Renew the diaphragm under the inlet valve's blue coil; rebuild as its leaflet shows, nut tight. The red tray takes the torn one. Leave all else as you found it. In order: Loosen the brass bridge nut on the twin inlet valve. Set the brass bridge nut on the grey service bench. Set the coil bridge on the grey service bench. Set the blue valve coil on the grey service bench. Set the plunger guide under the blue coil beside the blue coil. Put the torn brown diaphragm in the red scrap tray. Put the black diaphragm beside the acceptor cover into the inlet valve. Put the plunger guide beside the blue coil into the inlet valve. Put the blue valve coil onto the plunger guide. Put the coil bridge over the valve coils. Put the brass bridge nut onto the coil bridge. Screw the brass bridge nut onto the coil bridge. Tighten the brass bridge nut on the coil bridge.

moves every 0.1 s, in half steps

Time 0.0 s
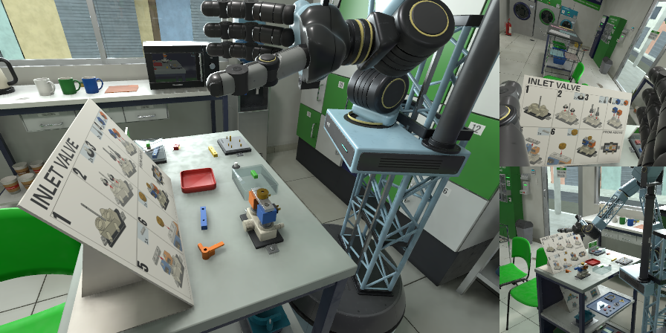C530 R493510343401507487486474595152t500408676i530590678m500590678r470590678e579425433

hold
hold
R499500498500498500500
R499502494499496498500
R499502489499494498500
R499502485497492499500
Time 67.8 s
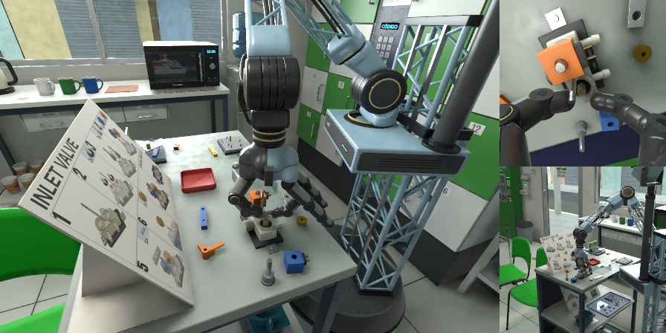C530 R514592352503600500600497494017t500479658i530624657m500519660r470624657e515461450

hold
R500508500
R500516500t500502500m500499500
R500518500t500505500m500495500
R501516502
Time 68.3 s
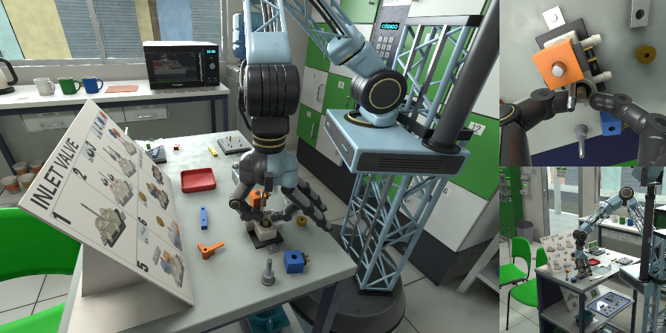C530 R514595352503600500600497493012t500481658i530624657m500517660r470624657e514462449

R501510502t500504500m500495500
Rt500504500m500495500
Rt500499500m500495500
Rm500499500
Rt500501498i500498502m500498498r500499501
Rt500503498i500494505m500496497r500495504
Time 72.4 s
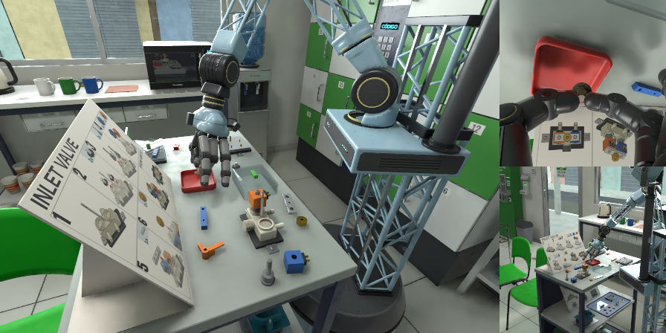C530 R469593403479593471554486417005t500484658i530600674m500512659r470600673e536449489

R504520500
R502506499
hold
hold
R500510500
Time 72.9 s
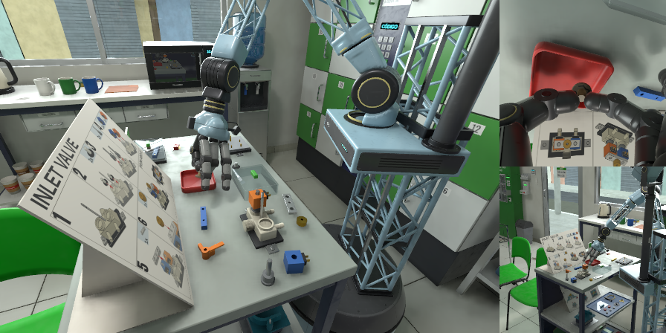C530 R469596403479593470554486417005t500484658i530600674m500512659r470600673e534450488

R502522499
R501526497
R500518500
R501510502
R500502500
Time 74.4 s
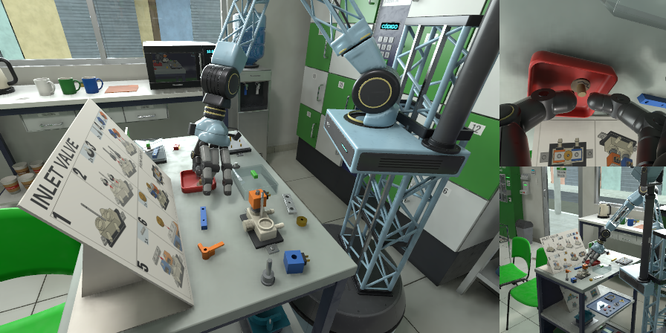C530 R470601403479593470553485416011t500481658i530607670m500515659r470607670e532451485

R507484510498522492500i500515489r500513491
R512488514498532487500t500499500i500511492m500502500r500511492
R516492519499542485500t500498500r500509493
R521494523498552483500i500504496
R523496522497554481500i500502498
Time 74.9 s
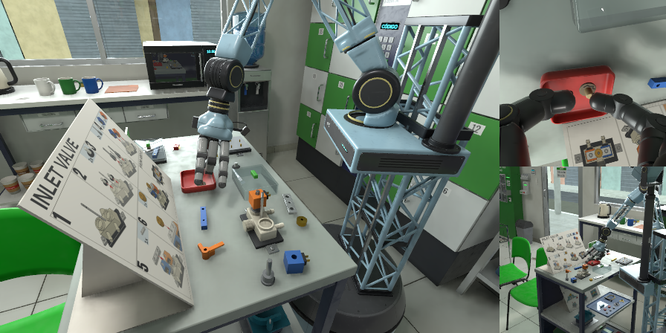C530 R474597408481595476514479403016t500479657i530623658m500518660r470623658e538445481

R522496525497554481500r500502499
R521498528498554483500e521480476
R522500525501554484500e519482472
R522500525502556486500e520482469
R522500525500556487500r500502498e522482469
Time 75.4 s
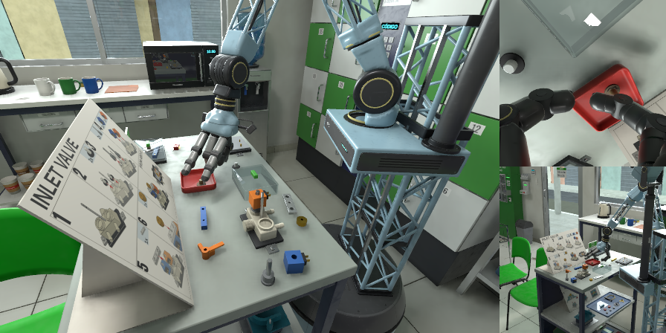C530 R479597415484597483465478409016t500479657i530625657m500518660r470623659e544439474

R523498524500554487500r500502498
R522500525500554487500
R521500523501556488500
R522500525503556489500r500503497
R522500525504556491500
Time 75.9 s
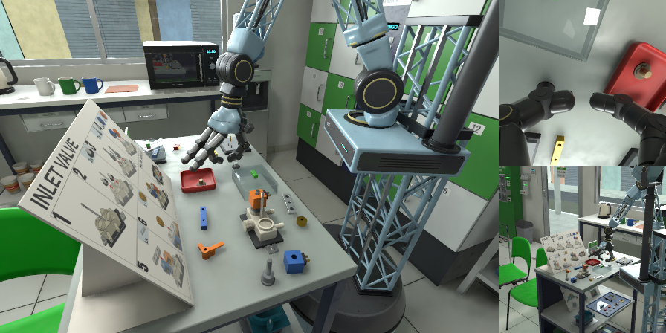C530 R485597422488599490421484440017t500479657i530625657m500518660r470623659e550435465

R522500525503556492500
R522500525503556492500
R522500525503556492500
R519502524504552494500
R518506522504548495500
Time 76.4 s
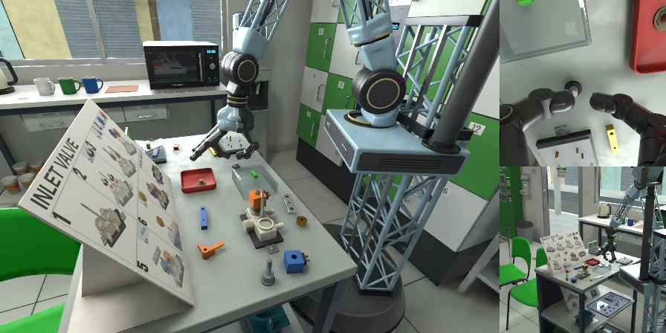C530 R492598429492600498401492494017t500479657i530625657m500518660r470623659e554432457

R514510515505534497500
R509512509504518498500
R505508506
hold
R500500500500500500500
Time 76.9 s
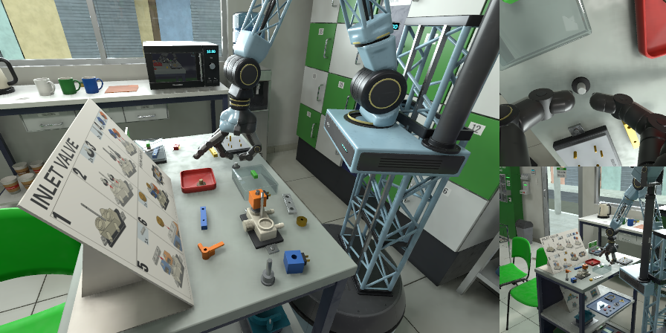C530 R494600431493600500400493507017t500479657i530625657m500518660r470623659e554432454

R500500500
R500502500
R500508500
R499516498t500502500m500499500r500502498
R499520498t500505500m500496500
R500518500
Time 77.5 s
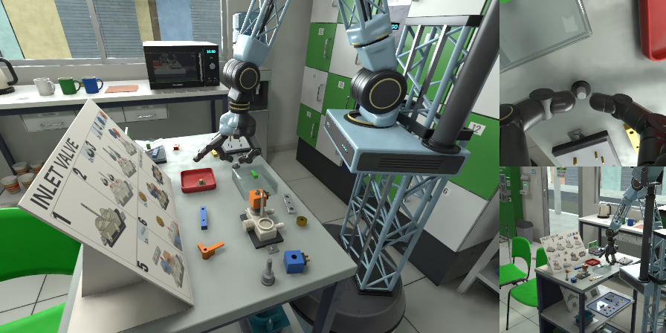C530 R493603431493600500400493507014t500480657i530625657m500518660r470622660e551434453

Rt500504500m500496500
R500502500t500504500m500496500
R500500500m500496500
Rt500503500m500496500
Rt500499500m500500501
Rt500501499i500498502m500497498r500502498
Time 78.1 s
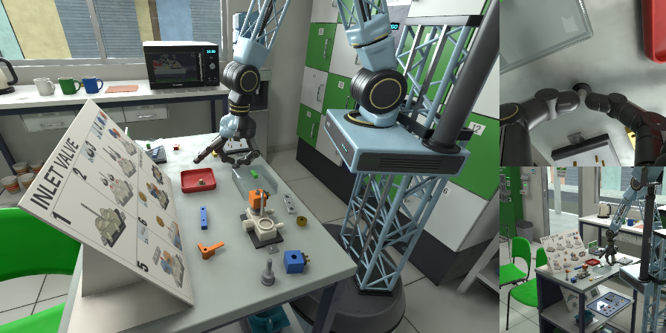C530 R493604431493600500400493507005t500485658i530625657m500513660r470622660e550434453

Rt500502498i500493506m500496497r500497502
Ri500493506r500494505
R500492500t500503499i500492506m500495498r500494505
R500484500i500492506r500497503
R500478500i500492506r500497502
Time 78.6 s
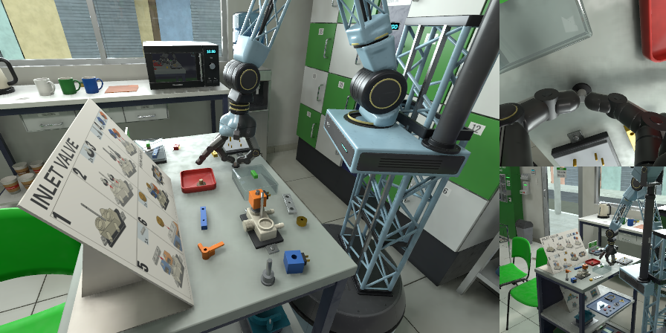C530 R493603431493600500400493507005t500484658i530617663m500512660r470614666e552433453

R500476500i500492505
R500484500i500492505r500496502
Ri500492505r500496502
Rt500503498i500492504r500496503
Ri500494503r500494503
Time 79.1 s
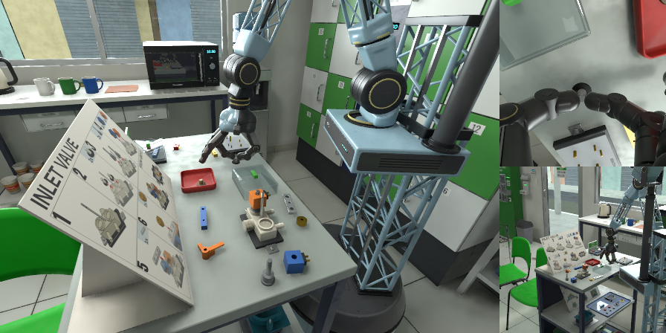C530 R493599431493600500400493507005t500484658i530605671m500512660r470608669e555432454

R500496500
R500482500r500499500
R500462500r500497501
R500434500500494500500
R500416500499486503500
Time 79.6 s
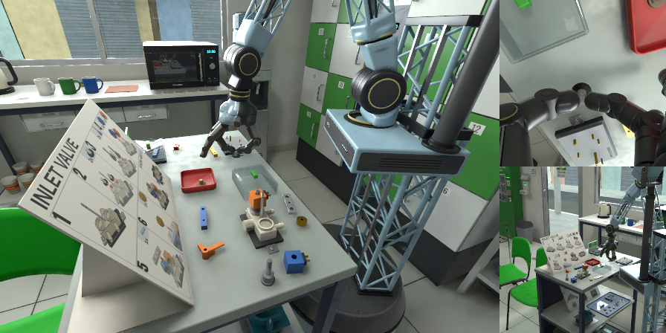C530 R493591431493600500400493505005t500484658i530600673m500512660r470602673e562429455

R501412502498470505500
R501414502497456508500
R500418500497450508500
R500422500497450508500
R501422502498452510500
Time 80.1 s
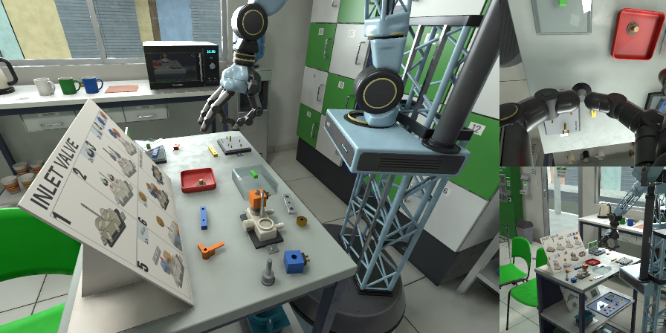C530 R494568431486599495407485467005t500484658i530600673m500512660r470601673e587422455

R501420502499452512500
R501424497501454511500
R502440490501460511500
R505460475500464509500
R515480450503460510500
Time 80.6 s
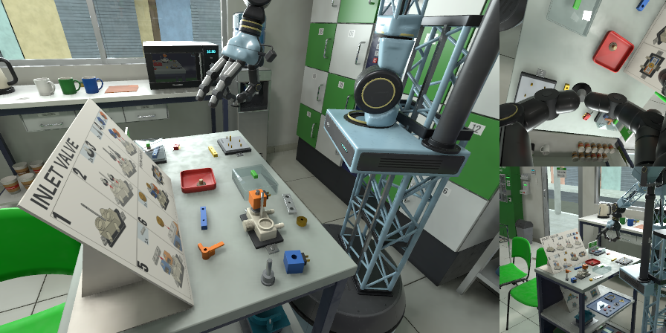C530 R494550428479597488430476433005t500484658i530600673m500512660r470601673e605420449

R520496429505452513500
R524502416505448518500
R524500411505446518500
R526500410508444516500
R523500409510444515500
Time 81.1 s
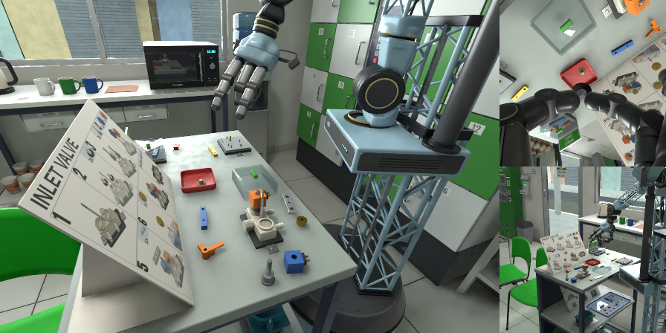C530 R500549408473595483469474408005t500484658i530600673m500512660r470601673e612420447

R525500409511444512500
R525500409513444507500
R523500408516444501500
R521500409517444498500
R522498410517444494500
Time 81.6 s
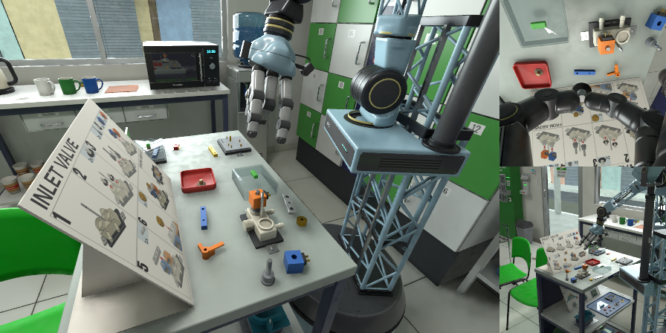C530 R507549380477596482528489405005t500484658i530600673m500512660r470601673e603420447

R522498410516446492500
R520500411515446490500e403510495
R521502413512446489500
R516504427511452490500
R515514441509460491500
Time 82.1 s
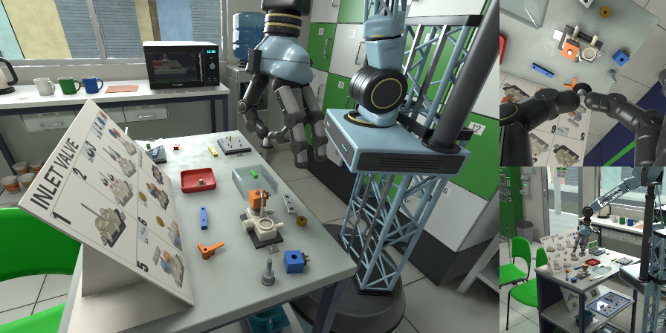C530 R513549357493599489571497429004t500484658i530600673m500512660r470601673e578424445

R509536464504462491500
R500560487503458489500
R497578499505452488500
R499588498504446487500
R499590498502446486500e396554486
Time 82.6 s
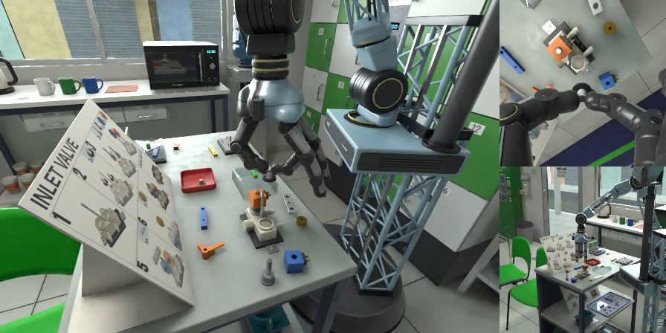C530 R514566352507600495594492466004t500484658i530600673m500512660r470601673e552434441

R498590501499450485500e409554477
R500592500499464489500
R500590500500482496500
R501568502499494498500
R501544502500498500500
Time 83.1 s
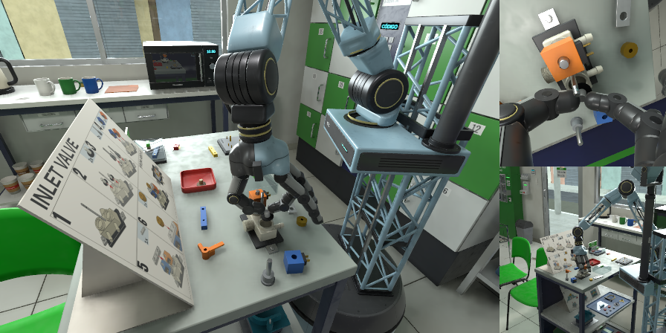C530 R514590352517599499598483493004t500484658i530600673m500512660r470601673e532447436

R501520502
hold
hold
hold
R500500500
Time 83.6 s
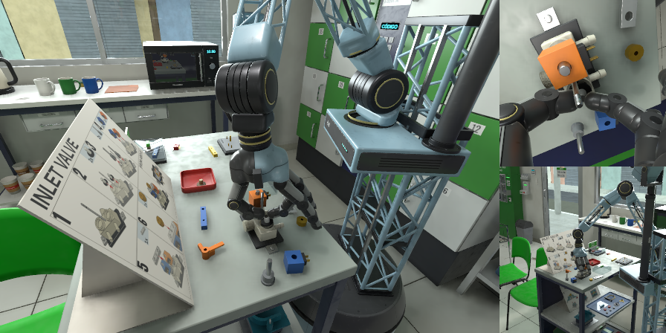C530 R514593352517599499598483494004t500484658i530600673m500512660r470601673e531448434

R500502500501500502500
R498504501
R497506499499500503500
hold
R498502501
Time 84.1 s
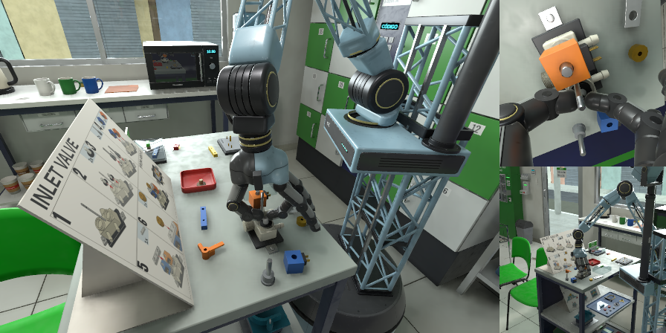C530 R513594352515599499599485494004t500484658i530600673m500512660r470601673e531448434

R498504501
hold
R500504500501500502500
R502504499502500508500
R504504500501500515500
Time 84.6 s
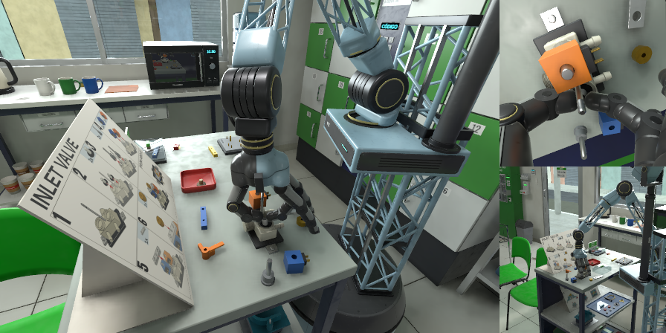C530 R513595352511599500599489494004t500484658i530600673m500512660r470601673e532448432

R506504499500500518500
R504502500502500517500
R502502499501500511500
hold
hold
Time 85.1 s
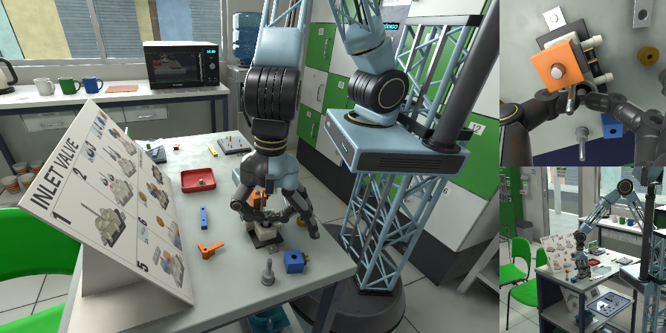C530 R514595352501600500600499493005t500485658i530600673m500512660r470601673e539444428

Rt500502499m500497499
Rt500501500m500499500
Rt500499500m500501500
hold
Rt500498500m500502500
R501500502t500498500
Rt500496500m500504500
R500498500t500499500i500508496m500502500r500508496
R499488494t500496500i500514491m500505500r500514492
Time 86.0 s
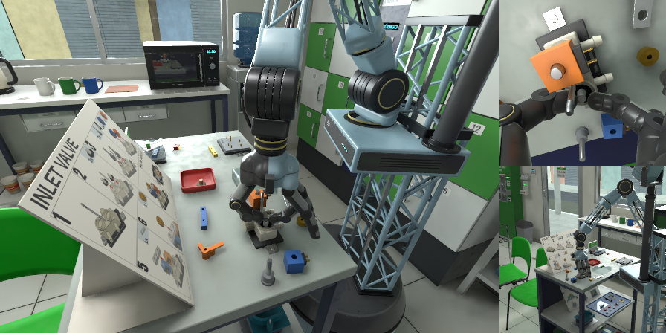C530 R514595352501600500600499493011t500481658i530604672m500516660r470604671e539444428

R499480485500502500500t500494500i500516490m500507500r500516490
R500478464499514498500t500492500i500515490m500509500r500515489
R500484444497530495500i500510492r500511491
R500490426496540493500t500496500i500507494
R498494420495544491500i500504496m500501500r500504496
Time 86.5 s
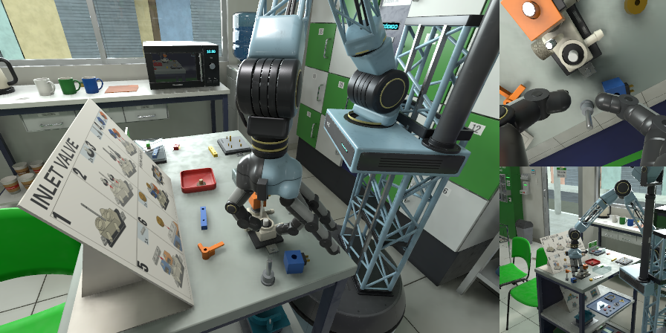C530 R514590338505600497595494470028t500474658i530622659m500525660r470623658e538445423

R498496425495544491500
R499498433498538492500i500502499
R500500451499528494500
R501502470498518496500r500501500
R501500488497508499500
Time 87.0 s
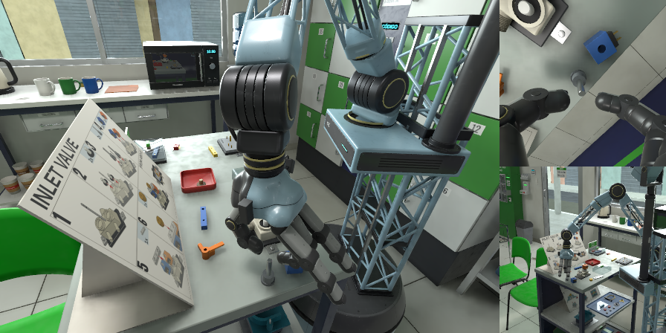C530 R514590324510599494583488445029t500473658i530625657m500525660r470625656e536450414

R501500497
hold
R498500501
hold
hold
R502516499
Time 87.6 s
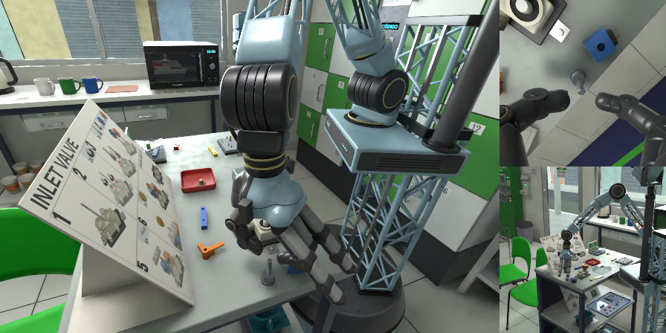C530 R513591324510599493583488445029t500473658i530625657m500525660r470625657e536450415

R502536499
R500552500
R501558502t500502500m500498500
R501548502t500505500m500495500
R500532500t500509500m500495500
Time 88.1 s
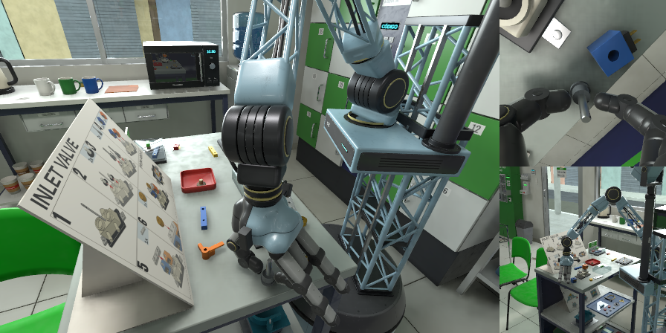C530 R514604324510599494583488445024t500475658i530625657m500522660r470625657e531456410

R501514502t500504500m500495500
R501504502t500503500m500495500
Rt500498500m500497499
Rt500500499i500498502m500495497r500497502
Rt500502498i500493506m500493496r500493506
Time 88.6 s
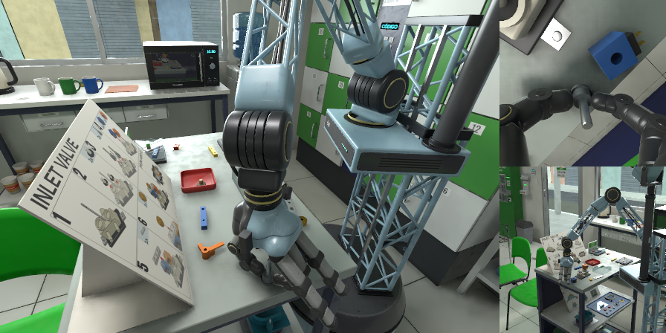C530 R514605324510599493583488445019t500477658i530624657m500520660r470624658e530457409

Ri500492507r500492506
Rt500505498i500491507m500493497r500492506
R500498500i500492506r500492506
R500492500i500492506r500492505
R500484500i500492505r500492505
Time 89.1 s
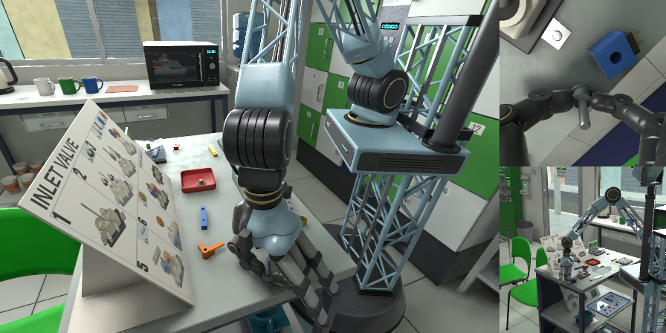C530 R514604324510599493583488445017t500478657i530612668m500518659r470610668e531457409

R500476500i500493505r500492505
R500476500i500496502r500492505
R501484502i500496502r500492505
Ri500500499r500491504
hold
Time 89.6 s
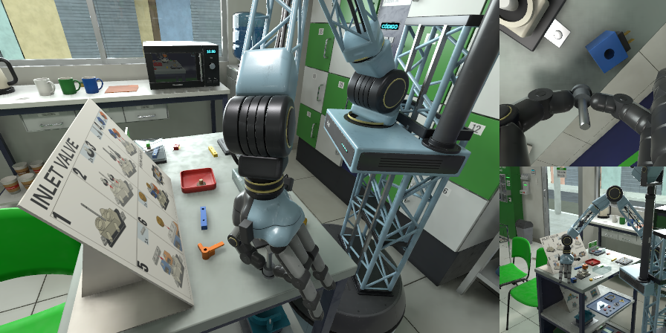C530 R514600324510599493583488445017t500478657i530600675m500518659r470598675e532455411

Rm500493498r500495502
R500498500
R499486503
R498474510
R501468533500488500500
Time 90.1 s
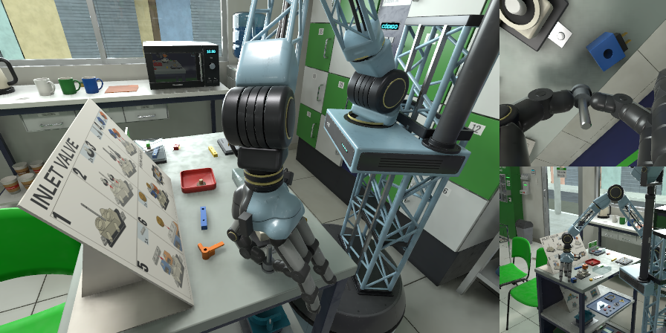C530 R514597325510599493583488445017t500478658i530601674m500518660r470595676e533453413

R501470555501474502500
R499476572502462504500
R501484580503454505500
R500490579503454505500
R501494572504460503500
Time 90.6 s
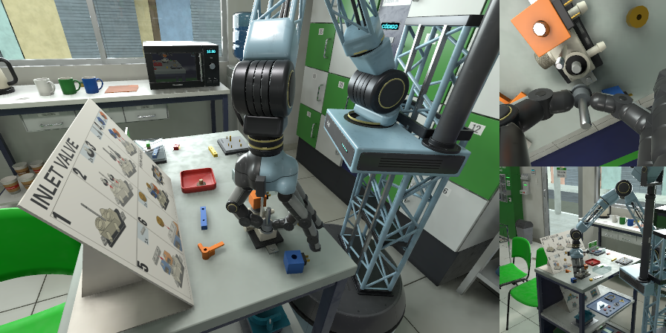C530 R514591346507600498598493481017t500478658i530601674m500518660r470595676e536446427

R501498551503470501500
R500500531503480501500
R499500516
hold
R500500500
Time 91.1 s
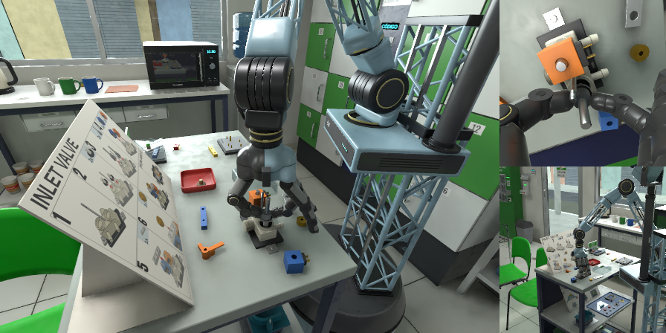C530 R514591352506600500600494493017t500478658i530601674m500518660r470595676e537444432

Re504498495
hold
hold
hold
R500502500500500496500
R500506500499500494500
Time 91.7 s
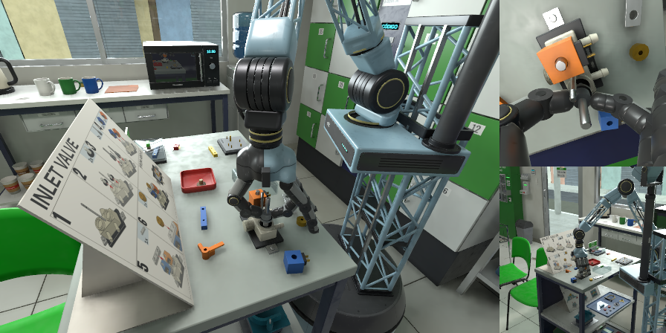C530 R514592352508600500599492493017t500478658i530601674m500518660r470595676e537444432

hold
R501504502
R503506501500500496500
R498508501499500489500
R496508502500500487500
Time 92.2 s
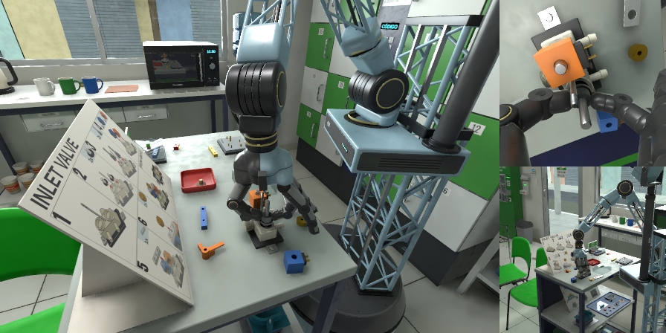C530 R514594352513599500599487493017t500478658i530601674m500518660r470595676e533447433

R500506500499500489500
R500506500
R498504501
R498504501
hold
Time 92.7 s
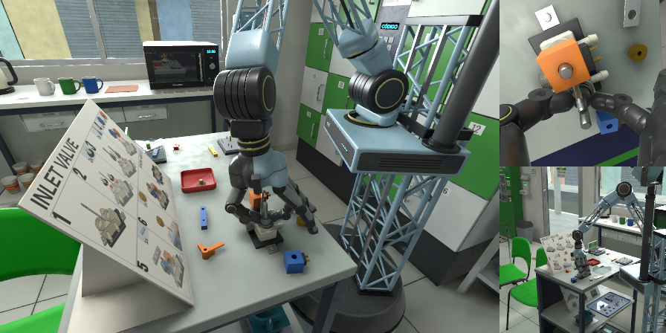C530 R514595352518598500598482493017t500478658i530601674m500518660r470595676e529450434

R498502501
R500502500500500504500
R502502499502500508500
R503502501501500511500
R503502501500500509500
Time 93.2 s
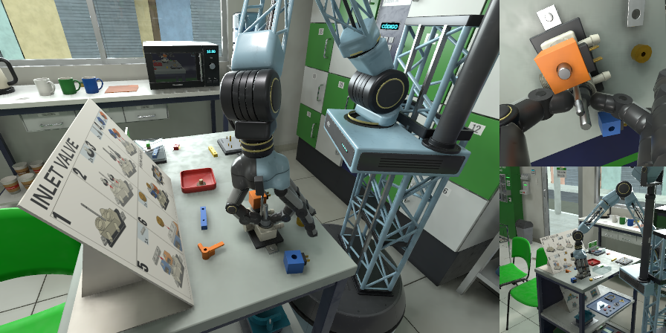C530 R514596352513599500599487493017t500478657i530601674m500518660r470595676e532448432

R503500501499500507500
R502500499500500504500
hold
hold
hold
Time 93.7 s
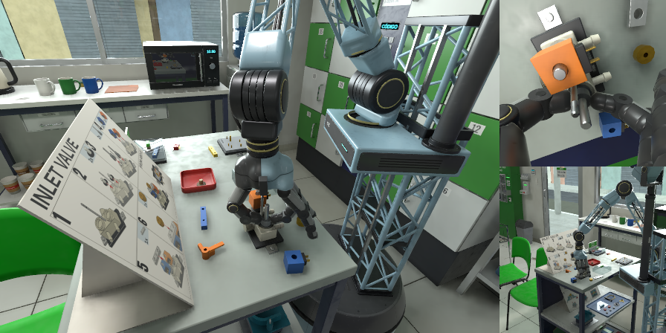C530 R514596352509600500599491493017t500478658i530601674m500518660r470595676e534447431

R500500500500498500500t500502499i500504498m500496498
Rt500501500i500501500m500499500
Rt500499500m500501500
hold
Rt500498500m500501500
Ri500503498m500501500r500502499
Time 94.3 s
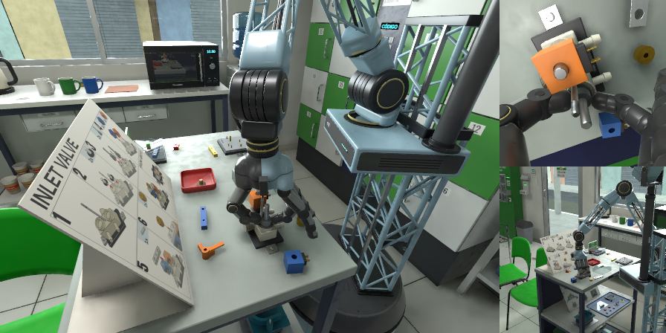C530 R514596352509600500599491494020t500477658i530600675m500520660r470595676e533447431

Rt500495500i500506497m500505500r500505497
R501498502t500498500m500502500
R501484502t500496500i500509494m500504500r500510495
R500466500500498500500t500494500i500513491m500506499r500517491
R499440498500496500500t500491500i500513491m500509499r500515491
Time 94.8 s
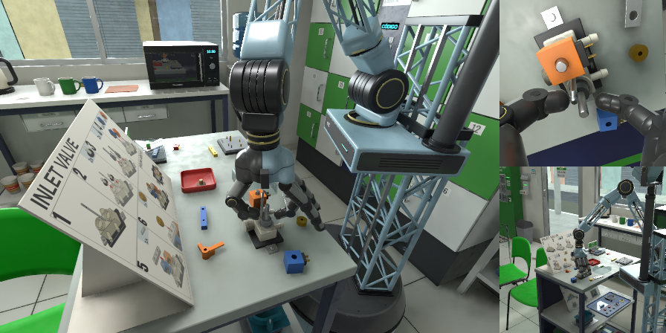C530 R514592352509600500599491494029t500472657i530609669m500525660r470606670e535445432

R503424496500494500500t500489504i500512491m500511502r500515490
R518426478500492500500i500509492m500510505r500511491
R532442457500492500500t500494504
R546470436500494500500i500505496r500503497
R555496427500492500500i500503497r500505496
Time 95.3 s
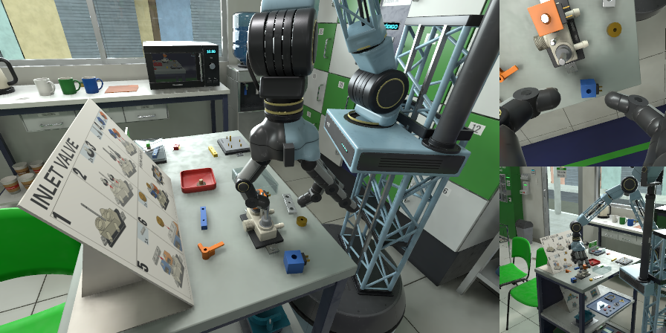C530 R520576343509600500600491501053t500461662i530618662m500537665r470620661e543440432

R550524434500492500500t500499501i500506494r500503497
R537550450500492500500i500505496r500505496
R519570472497494499500i500505496r500502498
R508578489497494499500i500505496
R502564499i500504496
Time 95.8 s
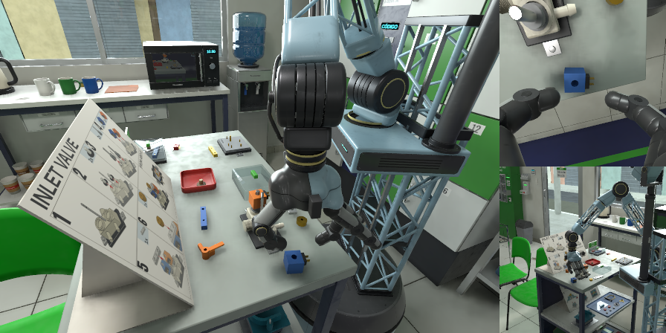C530 R529592332509600501599491508054t500460663i530623659m500537665r470625657e536448419

R501540502498496501500i500502498
R501518502i500502498
R501506502i500504496
hold
hold
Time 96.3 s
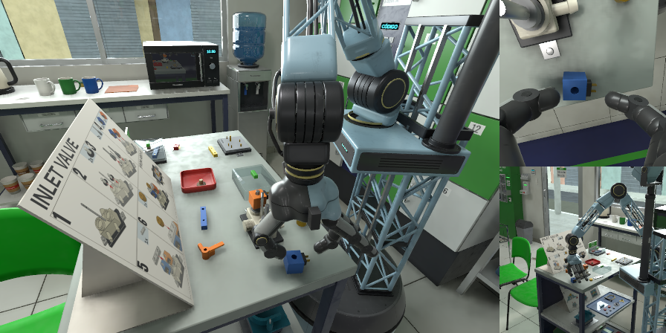C530 R529596332509600501599491509054t500460663i530622659m500537665r470625657e534451417

hold
hold
R500510500
R500522500
R500530500
R501532502t500502497i500503498m500498497
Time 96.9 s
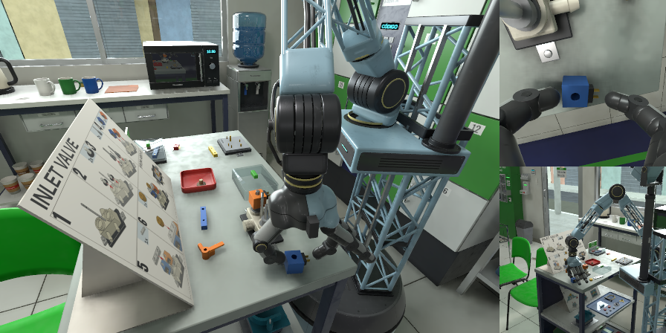C530 R529601332509600501599491509054t500460663i530622659m500537665r470625657e532453415

R501528502t500505495m500495495
R500520500t500508496m500492496
R500510500t500508498m500496498
R500502500t500506499m500496499
Rt500496503i500499501r500499501
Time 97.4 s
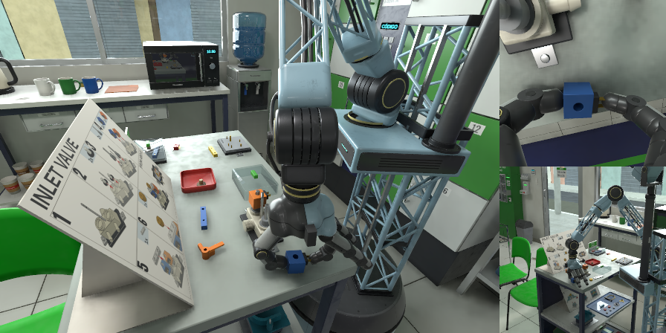C530 R529605332509600501599491509043t500467658i530624657m500533661r470625657e531455413

Rt500497503i500495505m500493497r500494505
Rt500500502i500493506m500490496r500493506
Rt500503500i500493506m500493497r500493506
Rt500505496i500492506m500494498r500492506
Ri500492506m500494499r500492506
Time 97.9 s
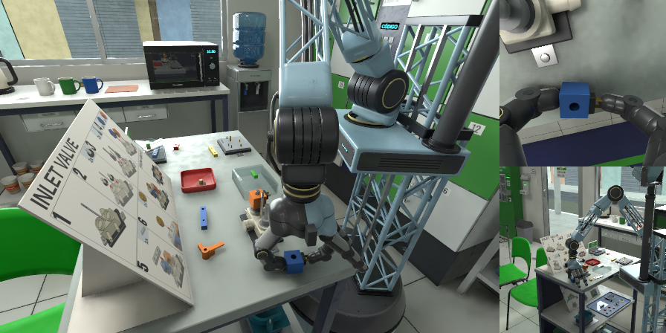C530 R529605332509600501599491509042t500464661i530617664m500529659r470617664e531455413

R500492500t500505496i500492506r500492506
R500484500i500492505r500492505
R501476502i500492505r500492505
R501474502
R500482500i500493504r500493504
